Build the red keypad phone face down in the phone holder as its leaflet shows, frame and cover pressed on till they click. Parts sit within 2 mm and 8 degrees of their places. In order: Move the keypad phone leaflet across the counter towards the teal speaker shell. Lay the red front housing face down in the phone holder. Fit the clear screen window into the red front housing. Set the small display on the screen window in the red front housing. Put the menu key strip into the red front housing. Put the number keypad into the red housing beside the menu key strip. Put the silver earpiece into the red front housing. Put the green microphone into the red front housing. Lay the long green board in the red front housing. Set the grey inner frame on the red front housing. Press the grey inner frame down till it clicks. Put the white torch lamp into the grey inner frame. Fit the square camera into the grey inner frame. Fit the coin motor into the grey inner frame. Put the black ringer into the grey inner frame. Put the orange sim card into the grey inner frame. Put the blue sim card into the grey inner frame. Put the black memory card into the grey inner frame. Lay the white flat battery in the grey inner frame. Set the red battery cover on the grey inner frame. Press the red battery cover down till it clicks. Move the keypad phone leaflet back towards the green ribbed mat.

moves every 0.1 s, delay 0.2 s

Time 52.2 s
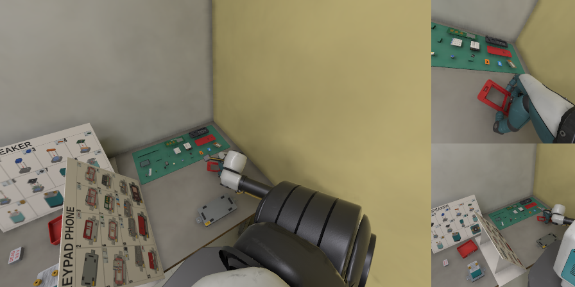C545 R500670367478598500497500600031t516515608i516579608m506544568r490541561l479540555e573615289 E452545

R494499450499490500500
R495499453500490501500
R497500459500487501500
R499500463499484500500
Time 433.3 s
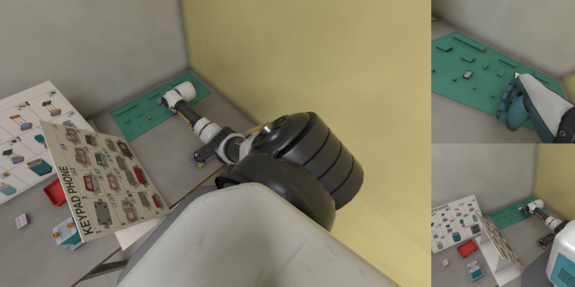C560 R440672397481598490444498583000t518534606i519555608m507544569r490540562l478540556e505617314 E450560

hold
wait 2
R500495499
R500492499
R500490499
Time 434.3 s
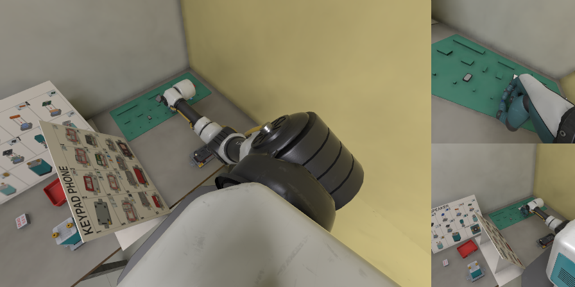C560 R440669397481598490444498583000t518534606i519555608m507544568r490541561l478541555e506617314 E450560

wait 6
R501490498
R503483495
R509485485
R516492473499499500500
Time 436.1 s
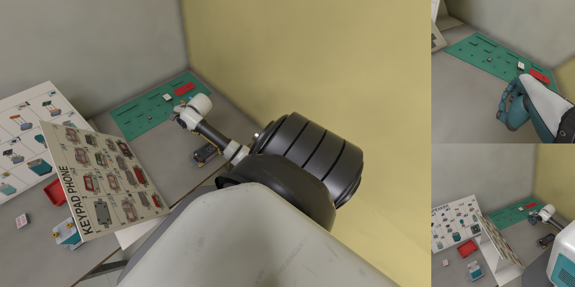C560 R459664365482598489441499581000t518534606i519555608m507544568r490541561l478541555e540627291 E450560

R530499451499497499500l500500499
R529499452
R527500455499498500500
R524500459499498500500
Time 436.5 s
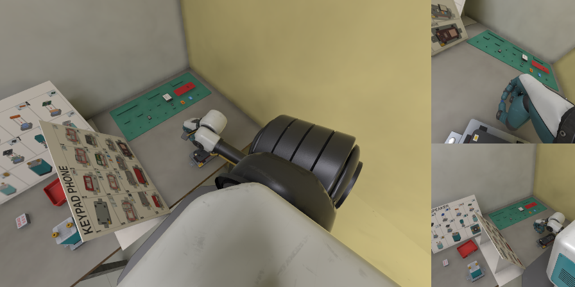C560 R472663345483598488439499579000t518534607i519554608m507544567r490542559l479541554e557623277 E450560

R519499469
R512499479
R505501489t500502499i500497498
R501502496500499499500r500500501l501500501
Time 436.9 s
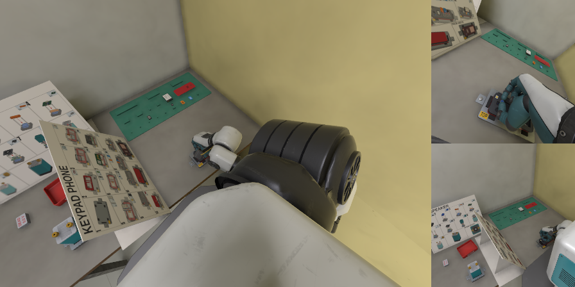C560 R481663330483598487437499578000t518534607i519554608m507544567r490542559l478541554e567618266 E450560

Rm499500501
R498500500
hold
hold
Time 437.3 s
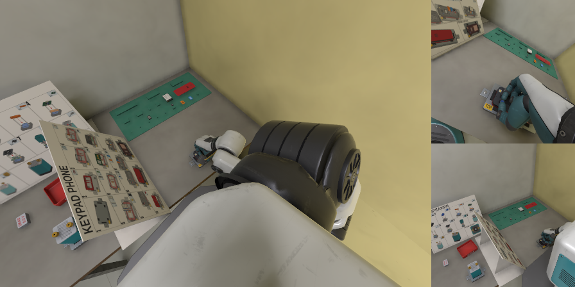C560 R483664328484598487437500577000t518534607i519554608m506544567r490542560l479541554e567618264 E450560

hold
hold
R498500501
R497500501
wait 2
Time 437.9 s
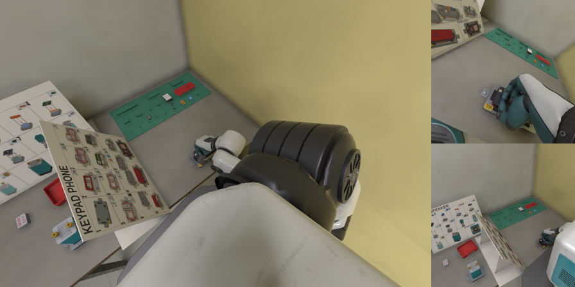C560 R482664328484598487437500577000t518534607i519554608m506544568r490542560l479541555e566618264 E450560

hold
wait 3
R498502500
R498504501499501500500
R498504501
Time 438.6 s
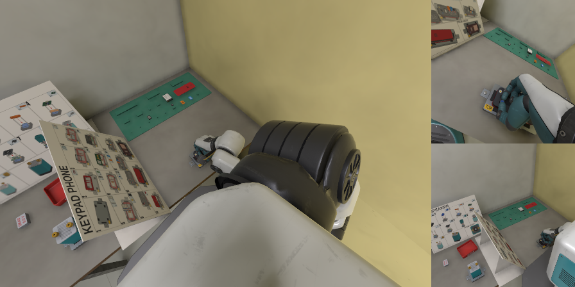C560 R482665328484598487437500577000t518534607i519554608m506544568r490542560l479541555e566618264 E450560

R498502500
hold
hold
hold
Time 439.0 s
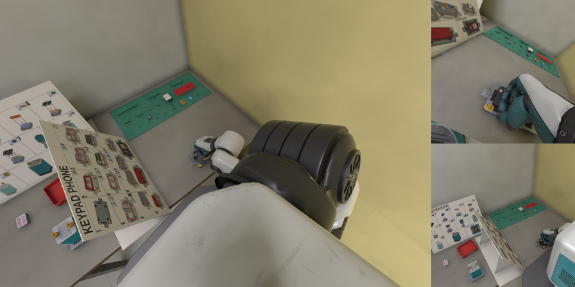C560 R482666329484598487437500578000t517534607i519554608m506544568r490542560l479541555e565619264 E450560

hold
hold
hold
R499500500
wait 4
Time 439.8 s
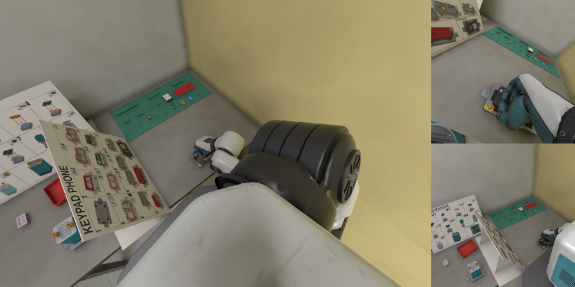C560 R482666329484598487437500578000t518534607i519554608m506544568r490542560l479541555e566619264 E450560

R499500500
hold
hold
R499500499
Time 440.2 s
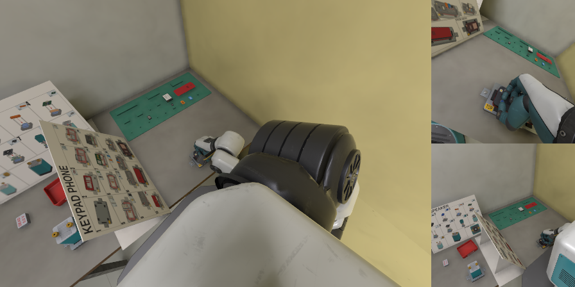C560 R482666329484598487437500578000t518534607i519554608m506544568r490542560l479541555e566619264 E450560

Rt500503499
hold
Rm500500499r499500499l500500499
hold
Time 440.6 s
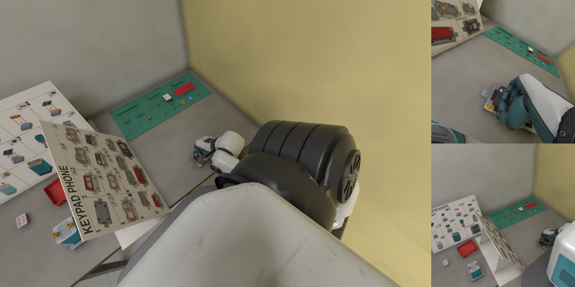C560 R482666329484598487437500578000t518534606i519555608m506544567r490542559l479541554e566618264 E450560

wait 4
Rt500501500i500498499
Rt500499500i500499500
Rt500498500i500502500
Rt500495501i499504500
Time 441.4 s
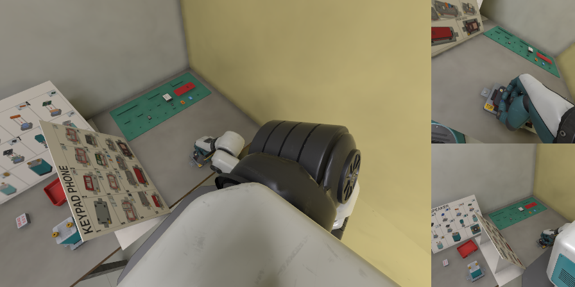C560 R482666329484598486437500578000t518534606i519555608m506544567r490542559l479541554e566618264 E450560

Rt500496501
hold
Ri500501500
Rt500498501
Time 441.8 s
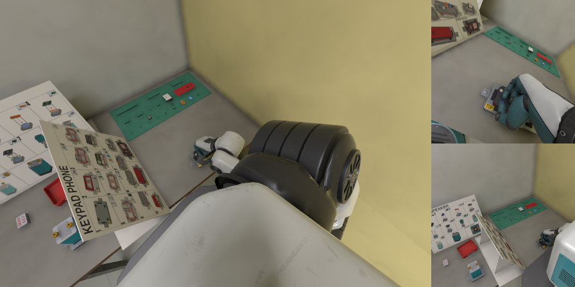C560 R482667329484598486437500578005t518531606i518558608m506544567r490542559l479541554e566618264 E450560

R501497501
R503493503
R503492503t500499500i500502500m500500501r500500501l500500501
R500494502t500503500m500499503r500500502
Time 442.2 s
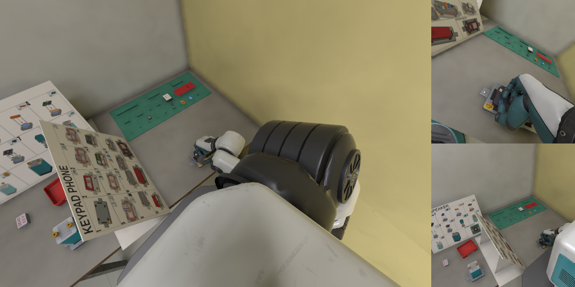C560 R483666329484598486437501578007t518530607i518559608m506544567r490542559l479541554e568617266 E450560

Rm500498504l500500502
Rm500500505r500500502
Rr500500502l500500502
R493499504t500493500i499508500m500500502r500500502
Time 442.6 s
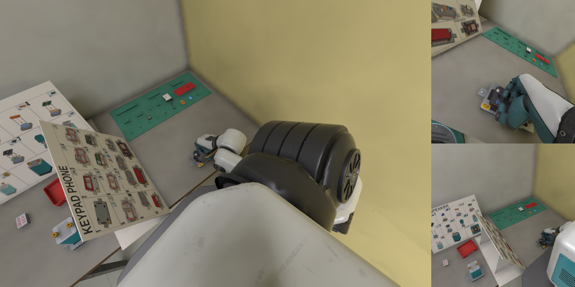C560 R483664330484598486437500578005t518532607i518561608m506543572r490542562l478541556e569616267 E450560

R483499513m500500502r500500502l500500502
R471499522t499494500r500500502
R462499529m500501501
R457499533500501500500r500499501l501499501
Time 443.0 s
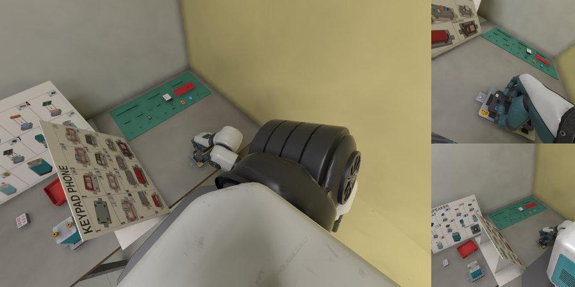C560 R476664336484598486437500578015t517526607i517568608m506543574r490542564l478541558e561621270 E450560

R455499534r500499501
R456499534500501500500
R455498534500501500500r500499501l500499501
R456498534
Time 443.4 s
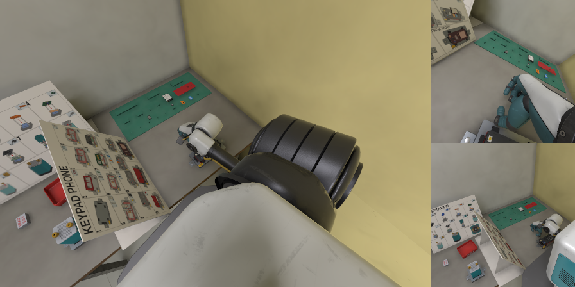C560 R458665351483598486438501579016t517525607i517569608m506544574r490541565l479539559e538630279 E450560

R456498534500501500500
R456498534
R457498534
R456498534501501500500
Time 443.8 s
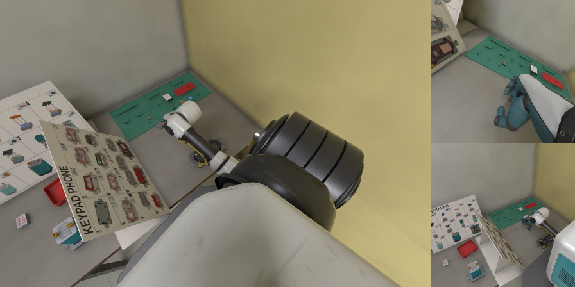C560 R442665363483597485439502579016t517525607i517569608m506544574r490540566l478539560e516629291 E450560

R457499533501502500500
R457499533500502500500
R459498532
R466502526501501500500
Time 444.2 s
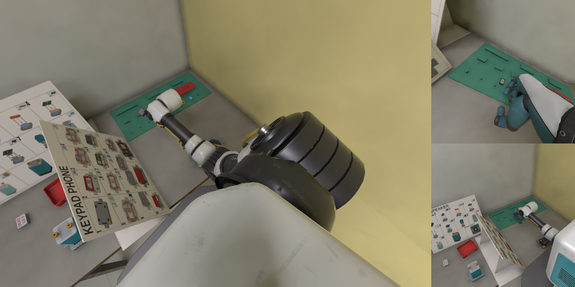C560 R422665380484597484440503580016t517525607i517569608m506544574r490540566l478539560e496621303 E450560

R479510516
R491513507
R498508501
R500502499
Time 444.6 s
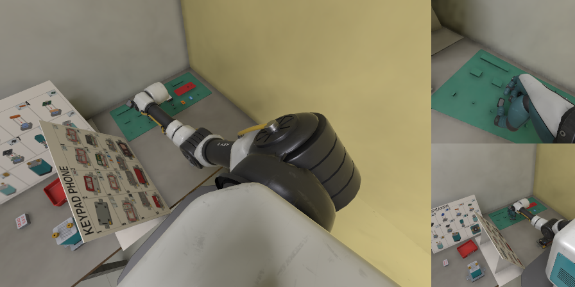C560 R415668386484598485441503580016t517525607i517569608m506544574r490540566l478539560e485611310 E450560

hold
R501499499
hold
hold
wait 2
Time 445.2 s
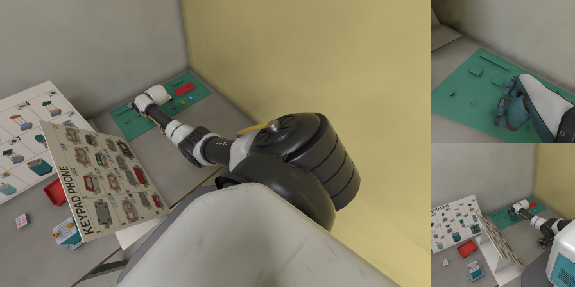C560 R414669386483598486441502581016t517525607i517569608m506544574r490540566l478539560e485611310 E450560

R502498498
R502497498
hold
hold
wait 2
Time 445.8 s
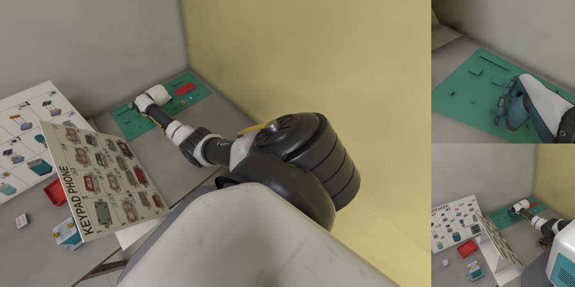C560 R415669386483598486441502581016t517525607i517569608m506544574r490540566l478539560e485612310 E450560

hold
R501498498
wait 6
R500502499
R500505499500501500500
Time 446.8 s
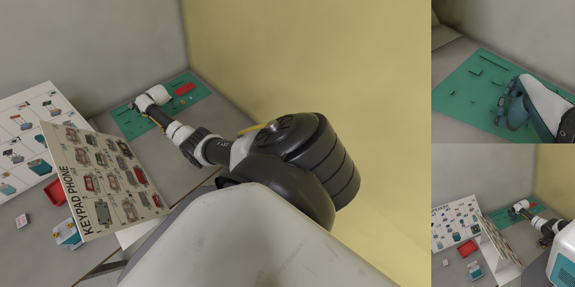C560 R415669386483598486441502581016t517525607i517569608m506544574r490540566l478539560e486612310 E450560

R500504498
R500500498
hold
hold
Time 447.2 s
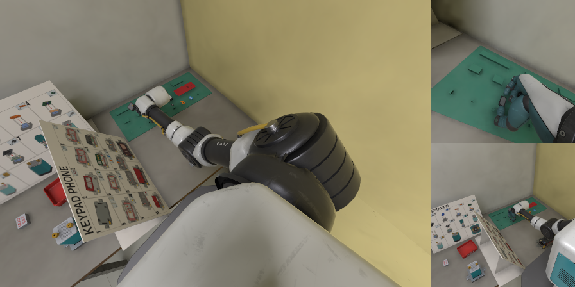C560 R415671386483598486441502581016t517525607i517569608m506544574r490540566l478539560e485612310 E450560

Rt501505499i501494499
hold
Ri500495500
Rt500502500i500497500
Rt500499499i500498499
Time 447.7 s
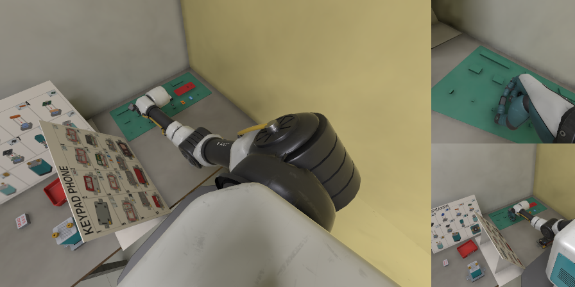C560 R415671386483598486441502581010t518529606i518564608m506544574r490540566l478539560e485612310 E450560

Rt500500499i501497498m500500497r500500497l501501498
hold
Rt500503499i500497499m500500497r500500497l501501497
Rm500500497r500500497
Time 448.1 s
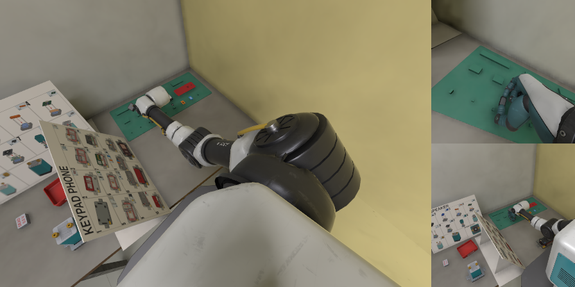C560 R415671386483598486441502581011t518528606i518563607m506544572r490540563l479540558e485612310 E450560

Rm500500497l500500498
Rm500500497r500501498l500500498
R500497499i501496498m500500497r500501498l500501498
R500490499
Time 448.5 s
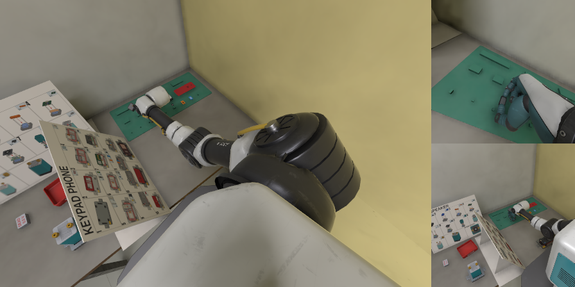C560 R415671386483598486442502581010t518529606i518564608m506544568r490540561l479540555e485612310 E450560

R501482498
R505480495
R512482490
R523489482
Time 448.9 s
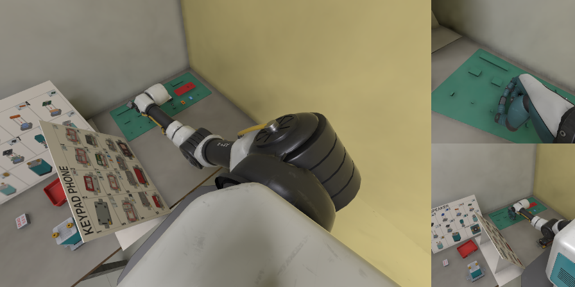C560 R416666385483598486442502581010t518529606i518564608m506544566r490541560l478541554e487613309 E450560

R533495474
R541499468
R545499466499499500500
R546499465
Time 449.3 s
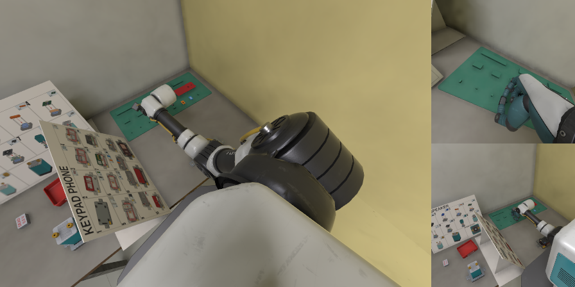C560 R430663374483598486442501581010t518529606i518564608m506544566r490541560l478541554e500623300 E450560

R545499465
R545499465
R546499465500499499500
R546500464
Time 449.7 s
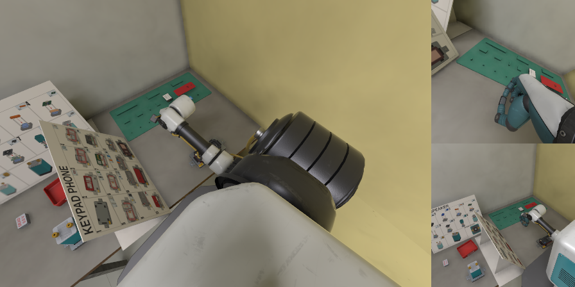C560 R447663362483598486441502581010t518529606i518564608m506544566r490541560l478541554e521629290 E450560

R545500465
R545499466499499500500
R545499466
R543499467
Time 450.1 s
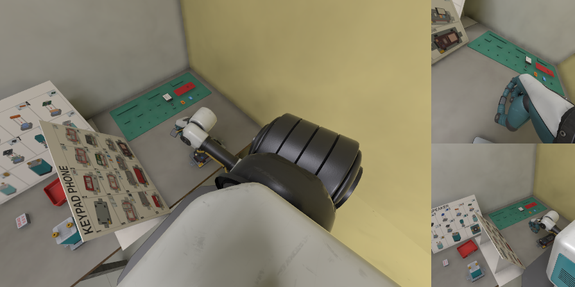C560 R468663346484598486440502580010t518529606i518564608m506544566r490541560l478541554e545628280 E450560

R539500469
R530501476
R520502483
R508502492
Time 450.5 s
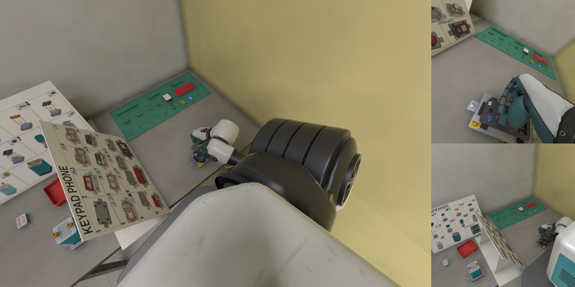C560 R482663335484598486440502580010t518529606i518564608m506544566r490541560l478541554e567617274 E450560

R502503498
hold
hold
hold
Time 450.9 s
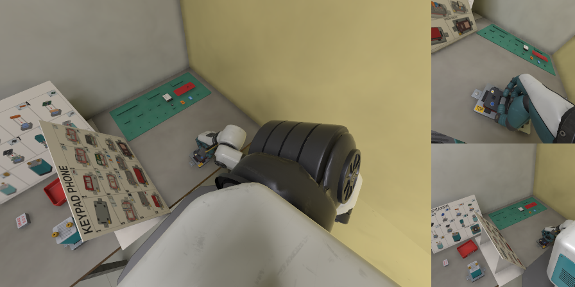C560 R485665333484598485440502580010t518529606i518564608m506544566r490541560l478541554e571615273 E450560

hold
hold
R497500500
R496500500
hold
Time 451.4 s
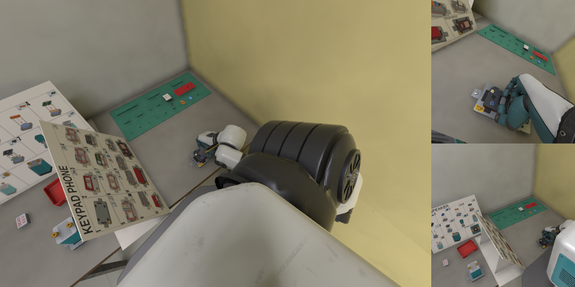C560 R484665333484598485440502580010t518529606i518564608m506544566r490541560l478541554e571615272 E450560

hold
hold
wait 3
R498500501501499498500
R498501501501499496500t499501499i501495498r500501499
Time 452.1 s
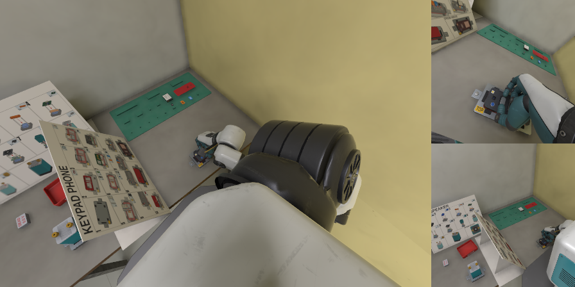C560 R484665333484598485440502580010t518529606i518564608m506544566r490541560l478541554e570616272 E450560

R498502500501499496500
R498502500
R499501500
hold
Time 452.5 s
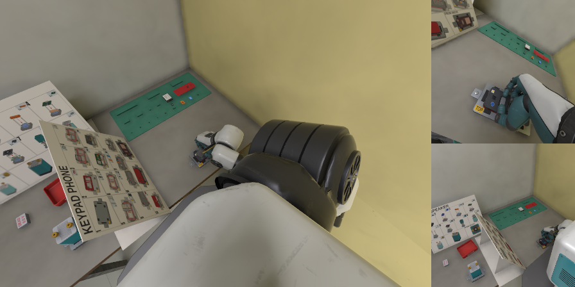C560 R484666334488598486439504579010t517529607i518563608m506544566r490542559l478541554e567618271 E450560

hold
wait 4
R499500499500501500500
R499500499500502500500
hold
